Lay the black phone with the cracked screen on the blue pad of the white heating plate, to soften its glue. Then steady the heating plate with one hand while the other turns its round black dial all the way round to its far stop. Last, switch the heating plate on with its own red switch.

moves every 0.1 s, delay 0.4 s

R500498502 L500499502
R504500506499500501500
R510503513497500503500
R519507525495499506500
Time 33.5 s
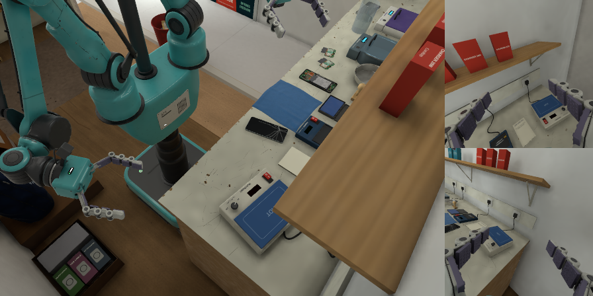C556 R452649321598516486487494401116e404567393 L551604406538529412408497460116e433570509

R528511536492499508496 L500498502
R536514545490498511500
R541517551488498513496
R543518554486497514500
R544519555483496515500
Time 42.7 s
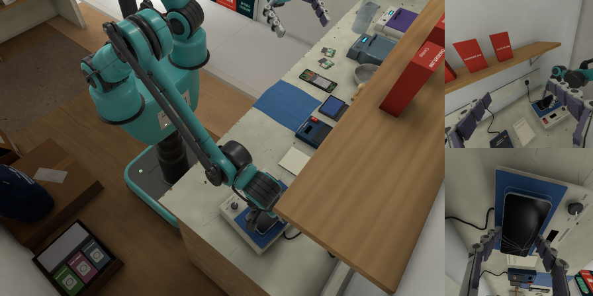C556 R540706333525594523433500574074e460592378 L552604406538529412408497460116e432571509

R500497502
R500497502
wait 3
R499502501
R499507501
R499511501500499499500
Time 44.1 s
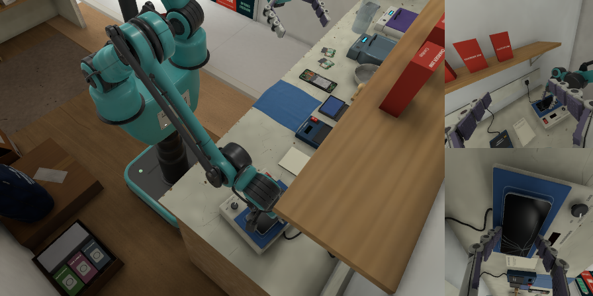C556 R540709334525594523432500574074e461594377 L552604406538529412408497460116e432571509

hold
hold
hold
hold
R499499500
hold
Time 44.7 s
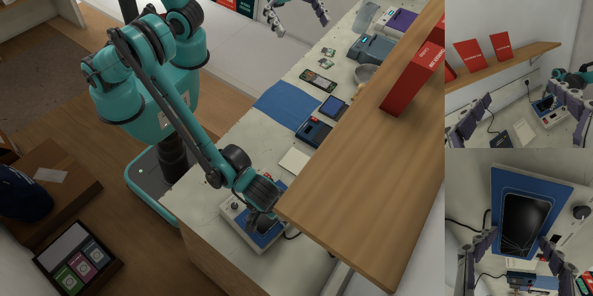C556 R540710334525594523433500574090e461594377 L552604406538529412408497460116e432571509

hold
R500490500 L497505498504503493496
R498481501500500500491 L496512495510506484488
R490471502498500502500 L493522490518512472500
R478469504495499505471 L491529486524517462480
R461476506491498509500 L489536483529522455500
R447487508487497513460 L489539482532526451491
R440496509486496515460 L489540481533529450500
R441500509486496515461 L489540481533531450491
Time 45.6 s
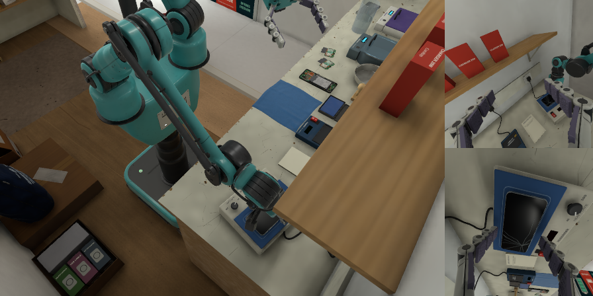C556 R538703334523595521432500574090e458589380 L550610403536533413408526471096e435570510

R452501507489496513500 L489541481532533450500
R464500505491497510500 L489541481531535451491
R478499503 L489541481531537453500
L489541480531539454491
R495499501 L488542480530541455500
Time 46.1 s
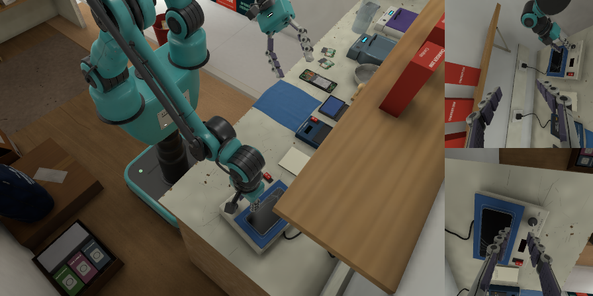C556 R517701337506600505429501570038e450579388 L546626395531548418446580526078e445566509

L488542480529542457491
L488543480528544459500
L488543480528546460490
L487544480527548462500
L487545479526550463489
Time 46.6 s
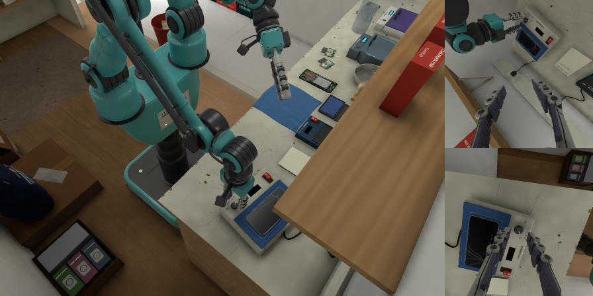C556 R512701338500600500428500569038e449578390 L542644387525563426526569568051e457563502

L487546479525552465500
L488548478524554467489
L488551478523555469500
L490556477522556471489
L492562478520555474500
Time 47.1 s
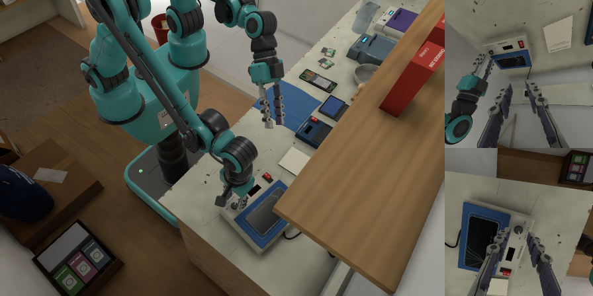C556 R512701338500600500428500569038e449578390 L538662378517577438589514543031e470562488

L494567479518554477490
L497569481516549481500
L499568482513543484500
L501559483509530489500
L501548484505518494500
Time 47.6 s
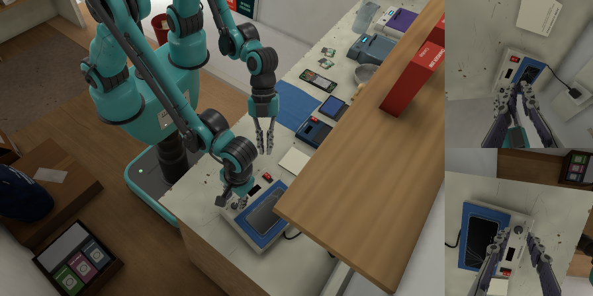C556 R512701338500600500428500569038e449577390 L534686369509588453591474469000e484568466

L500534489
L500523494
L500513498
hold
hold
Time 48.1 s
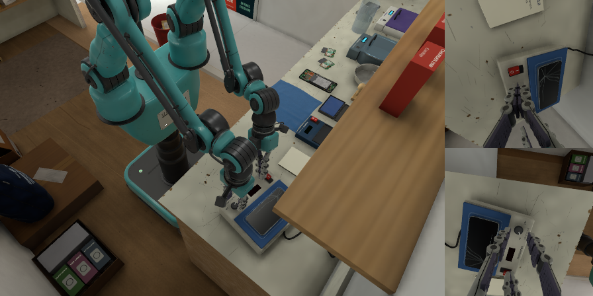C556 R512701337500600500428500569038e449577390 L534709362505592461566468432000e495580446

hold
hold
hold
hold
R501499501
hold
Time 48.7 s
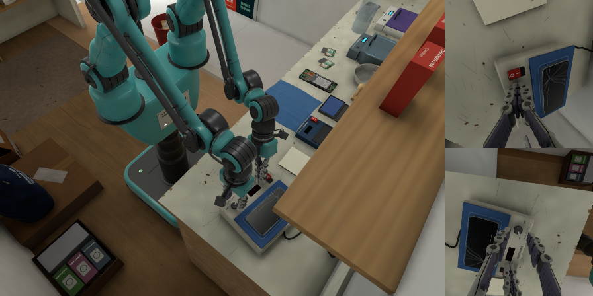C556 R512701338500600500428500569038e449577390 L534712361505592461566468432000e496582444

hold
R501505501
R501511501500500500497
R501517501
R501518501499500501500
R501516501
R500513501 L500502501
R500508501500500500500
hold
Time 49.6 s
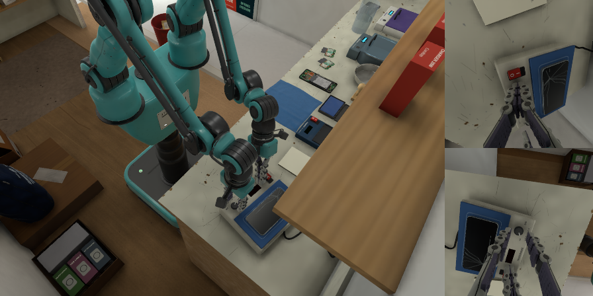C556 R512705338500600501428500569035e452580388 L534712361505592462566468432000e496582444

hold
hold
R500499500500500500483
hold
hold
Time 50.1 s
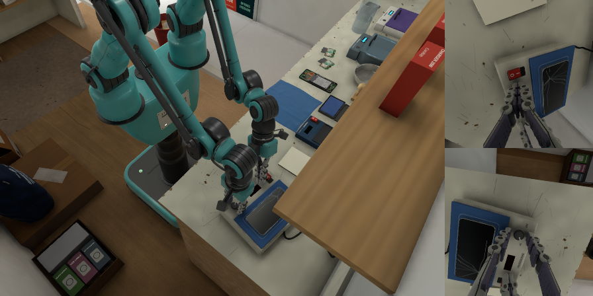C556 R512710338500600500428500569035e454582387 L534712361505592461566468432000e496582444

hold
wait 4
R500499501500510500500
R500499501500523500500
R500499501500542500500
R500499501500556500500
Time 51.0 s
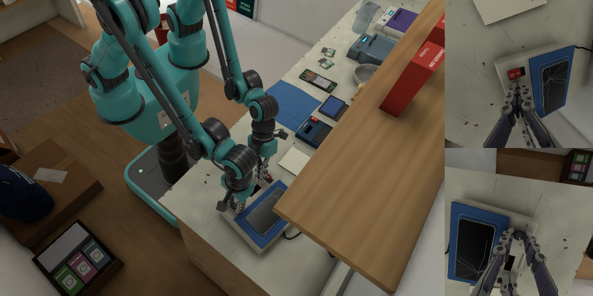C556 R512710338500600500428500569023e454582387 L534712361505592461566468432000e496582444

R500499501500566500500
R500499501500571500500
R500499501500573500500
R500499501500573500500
R500499501500573500500
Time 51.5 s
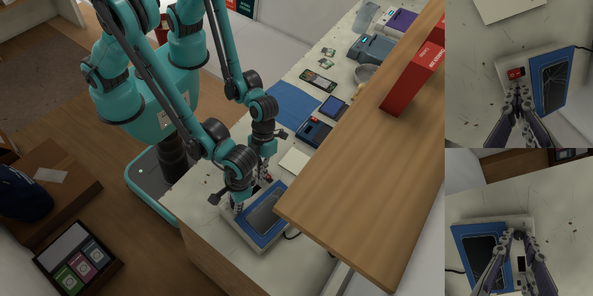C556 R512710338500600500475500597023e454582387 L534712361505592461566468432000e496582444

R500499502500573500500
R500499502500574500500
R500499502500574500500
R500499502500574500500
R500499502500573500500
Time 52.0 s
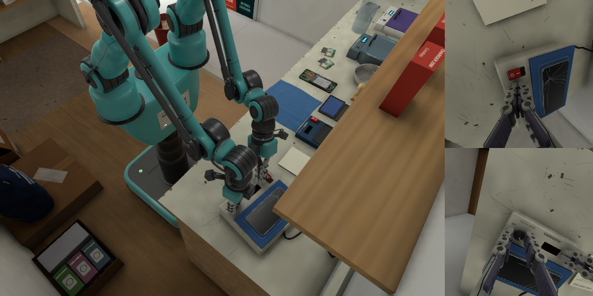C556 R512710337500600500568500574023e454582387 L534712361505592461566468432000e496582444

R501499502500573500500
R501499502500573500500
R501499502500574500500
R501499502500574500500
R501499502500574500500
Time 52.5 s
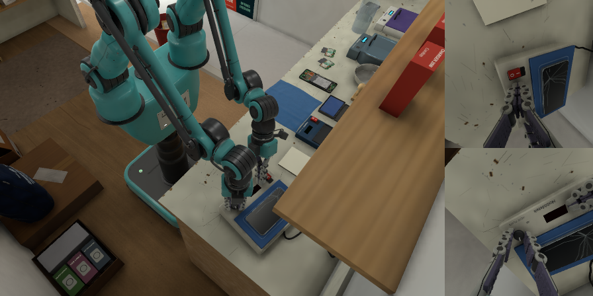C556 R512710337500600500598500482023e453582387 L534712361505592461566468432000e496582444

R501499502500572499500
R502499502500567499500
R502499502500560499500
R502499501500550499500
R502499501500539500500
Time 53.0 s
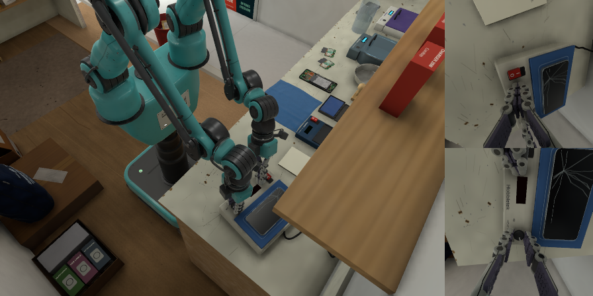C556 R512710337500600500537500407023e454582387 L534712361505592461566468432000e496582444

R502499501500529500500
R502499501500521500500
R501499501500514499500
hold
hold
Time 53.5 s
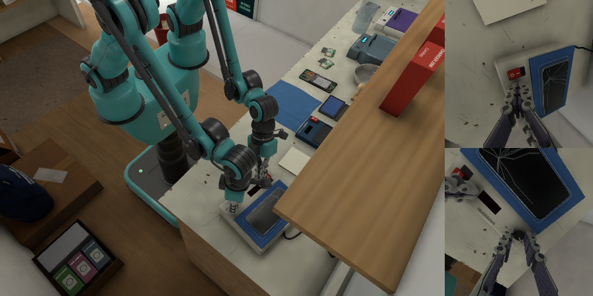C556 R512710338500600500471500404023e454582387 L534712361505592461566468432000e496582444

R500499501500501500500
hold
hold
R500499502500500500513
hold
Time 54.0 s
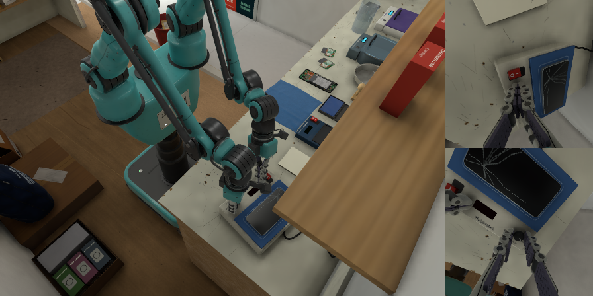C556 R512710338500600500460500408023e453582387 L534712361505592461566468432000e496582444

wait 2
R500498500
hold
R500497500 L500500501
R500490501 L498493504
R499481501 L496486509501499498500
R495467501498499498500 L495483523506498492500
R488457502496498496500 L496485535510497486500
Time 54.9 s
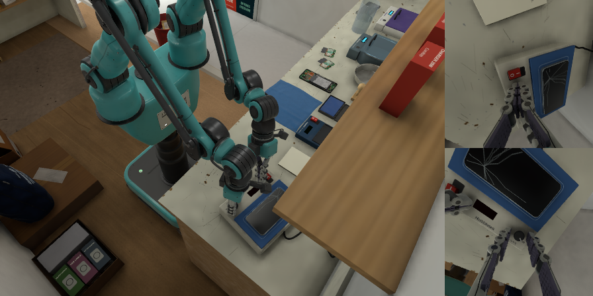C556 R512710338500600500460500408036e453582387 L534712361505592461566468432000e496582444

R476452501492495492500 L498498536511497485500
R467453500489493488500 L501509527509497487500
R461457499487492486500 L505512512506498492500
R461462499486492486500 L507509500
R467469500488494489500 L509504494
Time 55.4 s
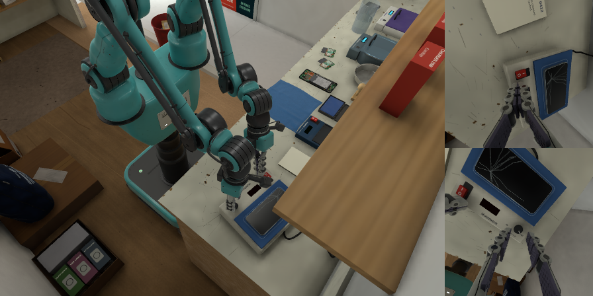C556 R509698338504600497462498407036e445574393 L533708369516594469564467431000e490577448

R475477500491496492500 L509501491
R485486500494498495500 L510499491
L509499491
L507499494
L504499497
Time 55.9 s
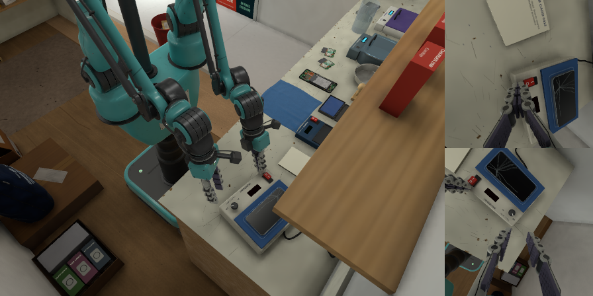C556 R496684337521596482470489405036e425564408 L536712371523594475563466430000e491580445

hold
hold
hold
hold
L497490504
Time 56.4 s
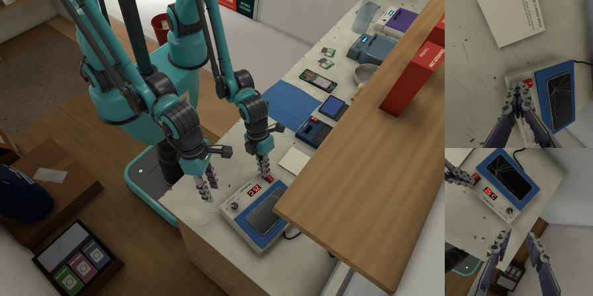C556 R494682337524595480470487405036e422563411 L538712368523594475563466430000e492581444

L494481509500500499522
R500498502 L489466517
L486455524500500500540
L484448528500500500523
L485448529500500500510
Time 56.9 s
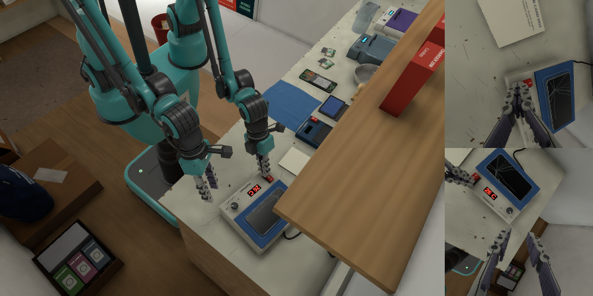C556 R494683336524595480470487405036e422563411 L538710369523594475563466430000e491579445

L488456525
L491467519
L494479512
L497489506
hold
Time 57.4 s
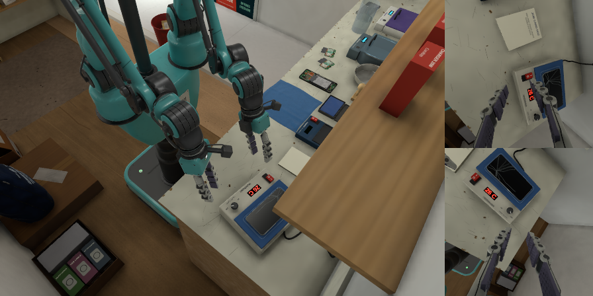C556 R494682337524595480470487405036e422563411 L532692378523594475563466430050e482568463

hold
hold
hold
hold
L499497502
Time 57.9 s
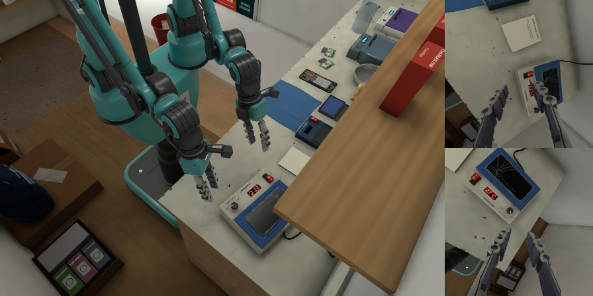C556 R494682337524595480470487405036e422563411 L531687381523594475563466430050e479566469

hold
hold
hold
hold
hold
